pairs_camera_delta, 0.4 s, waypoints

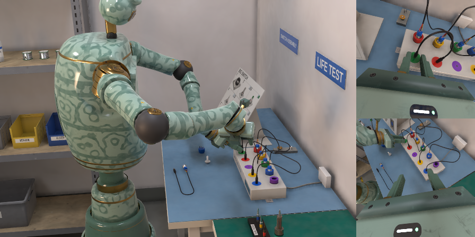R 214 76 1613, 25 40 88, 95 7 -30, 60. L 256 123 1985, 83 50 24, 6 34 -94, 24. Base. Camera 898, -4 -93 -35

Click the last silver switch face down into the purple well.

R: position x=-33 y=+3 z=+47 rotation rx=-11.2 ry=+19.0 rz=+14.7 grip=-15 | L: position x=-52 y=-44 z=-13 rotation rx=+0.0 ry=+0.2 rz=+8.1 | base forward=+0 left=+0 turn_left=+0.0
